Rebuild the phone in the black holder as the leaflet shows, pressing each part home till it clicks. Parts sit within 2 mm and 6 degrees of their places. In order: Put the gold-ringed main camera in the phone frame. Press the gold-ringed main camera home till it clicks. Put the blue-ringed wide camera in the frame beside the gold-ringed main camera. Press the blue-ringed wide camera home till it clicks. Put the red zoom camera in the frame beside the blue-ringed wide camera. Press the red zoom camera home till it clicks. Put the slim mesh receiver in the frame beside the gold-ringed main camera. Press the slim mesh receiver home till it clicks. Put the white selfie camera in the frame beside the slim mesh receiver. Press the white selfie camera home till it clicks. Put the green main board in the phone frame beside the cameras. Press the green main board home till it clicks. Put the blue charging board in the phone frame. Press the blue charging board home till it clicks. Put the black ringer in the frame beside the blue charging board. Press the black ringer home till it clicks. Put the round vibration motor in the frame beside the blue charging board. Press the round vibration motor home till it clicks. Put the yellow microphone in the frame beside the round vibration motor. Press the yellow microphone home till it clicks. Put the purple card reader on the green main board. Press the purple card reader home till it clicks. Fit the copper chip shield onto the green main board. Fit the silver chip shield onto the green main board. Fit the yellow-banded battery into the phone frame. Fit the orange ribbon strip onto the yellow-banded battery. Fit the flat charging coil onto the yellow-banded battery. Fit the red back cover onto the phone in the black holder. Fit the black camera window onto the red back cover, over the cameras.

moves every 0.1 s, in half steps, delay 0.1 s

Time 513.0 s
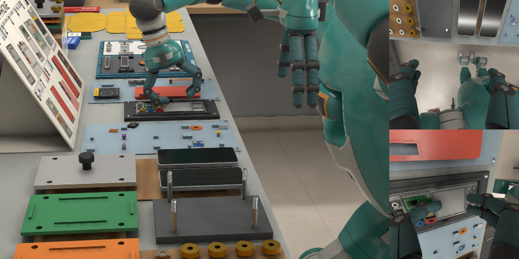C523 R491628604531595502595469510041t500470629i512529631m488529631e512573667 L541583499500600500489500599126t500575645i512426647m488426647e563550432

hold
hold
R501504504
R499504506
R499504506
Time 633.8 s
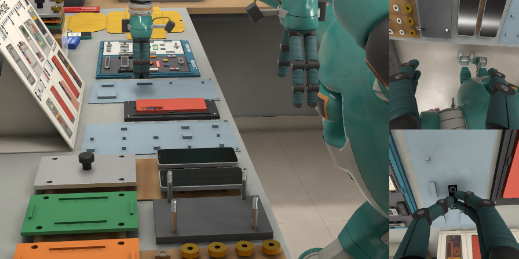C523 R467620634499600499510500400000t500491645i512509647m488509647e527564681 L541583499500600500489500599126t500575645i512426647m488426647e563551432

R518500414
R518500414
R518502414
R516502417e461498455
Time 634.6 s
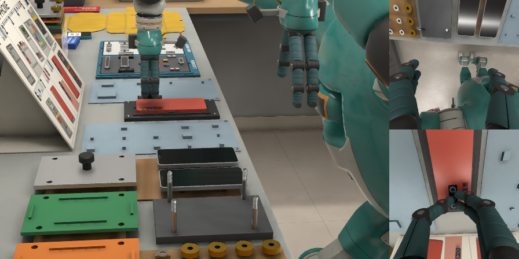C523 R475621597499600500510500400000t500491645i512509647m488509647e511564664 L541583499500600500489500599126t500575645i512426647m488426647e563551432

R504510483
R501514496
R500512502
R500508502
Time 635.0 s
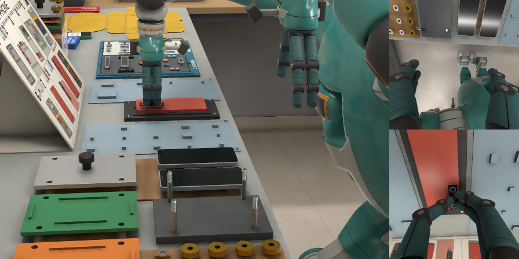C523 R476623593499600500510500400000t500491645i512509647m488509647e509565661 L541583499500600500489500599126t500575645i512426647m488426647e563551432

R500506500
hold
hold
hold
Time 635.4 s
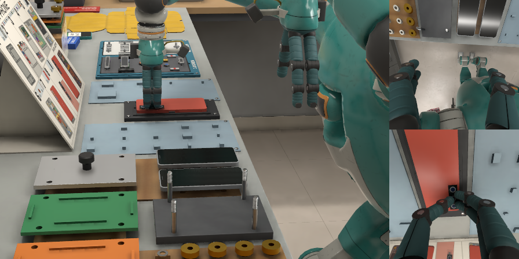C523 R476624593499600499510500400000t500491645i512509647m488509647e509566661 L541583499500600500489500599126t500575645i512426647m488426647e563551432

R500502500
R500504500
R500510500
R500518500
R500522500
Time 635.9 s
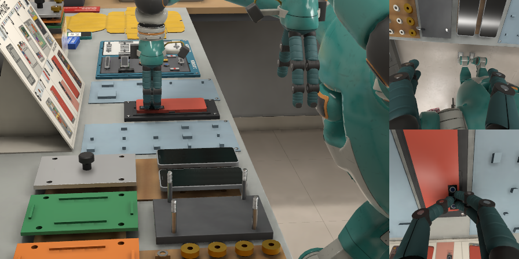C523 R476624593499600499510499400000t500491645i512508646m488508646e509566661 L541583499500600500489500599126t500575645i512426647m488426647e563551432

R500526502
R498528502
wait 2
R500514502m500497499
R500502502t500495501i500508502m500507502
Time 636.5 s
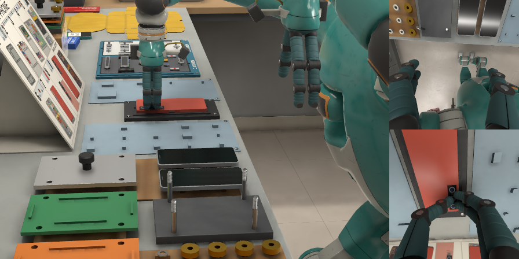C523 R476625593498600499510499400000t500490645i512508646m488508646e509567661 L541583499500600500489500599126t500575645i512426647m488426647e563551432

R500498502t500474503i500527503m500527503
R500496502t500466502i500536502m500536502
R500492502t500461500i500535500m500535500
R498488500t500472497i500523498m500523498
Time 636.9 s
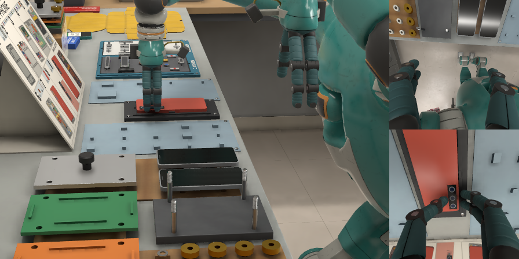C523 R476624593499600499510500400037t500473647i512527649m488527649e509566661 L541583499500600500489500599126t500575645i512426647m488426647e563551432

R498478500t500487498
R502466500t500496499
R510450500t500501500e506474499
R517440502e511468504
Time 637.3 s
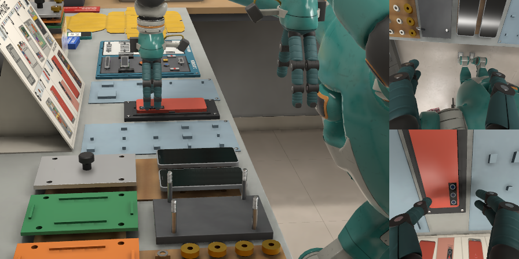C523 R476619593499600499510499400084t500448645i512549647m488549647e509564661 L541583499500600500489500599126t500575645i512426647m488426647e563551432

R525438503e513468505
R531442503
R534444505
R534446505
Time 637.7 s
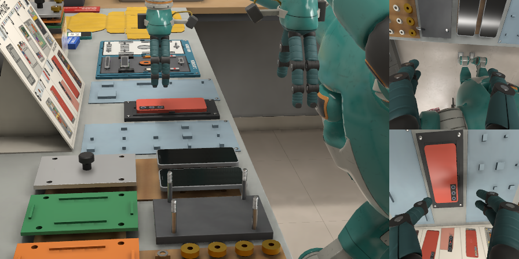C523 R482606594499600499510499400084t500449645i512550647m488549647e512558662 L541583499500600500489500599126t500575645i512426647m488426647e563551432

R529456502
R521470502
R513484501
R506492501
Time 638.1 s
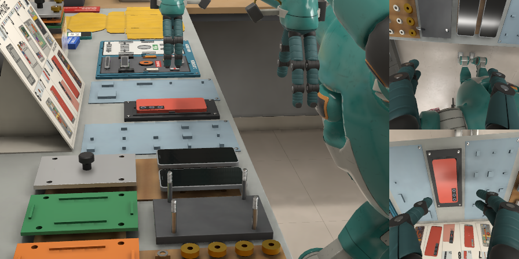C523 R488597594499600499510500400084t500449645i512550647m488549647e514554664 L541583499500600500489500599126t500575645i512426647m488426647e563551432

R502496500
R500498500
hold
hold
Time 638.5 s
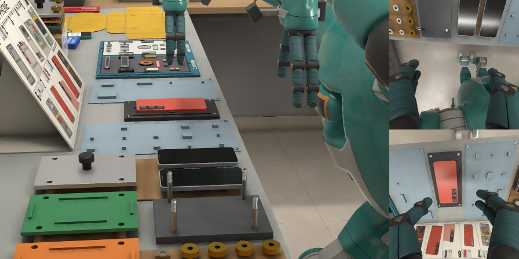C523 R489595594499600499510500400084t500449645i512550647m488549647e514553664 L541583499500600500489500599126t500575645i512426647m488426647e563551432

hold
hold
hold
hold
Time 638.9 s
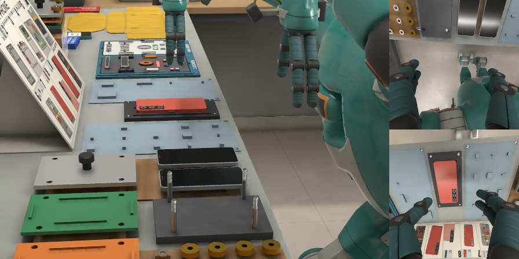C523 R489595594499600499510500400084t500449645i512550647m488549647e515553664 L541583499500600500489500599126t500575645i512426647m488426647e563551432

hold
hold
hold
hold
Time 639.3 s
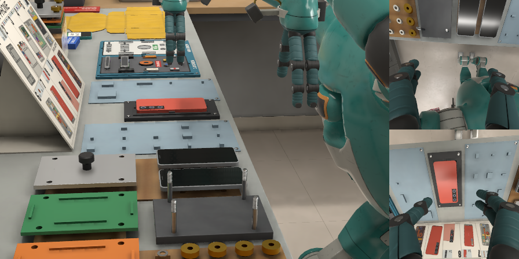C523 R489595594499600499510500400084t500449645i512550647m488549647e515553664 L541583499500600500489500599126t500575645i512426647m488426647e563551432

done
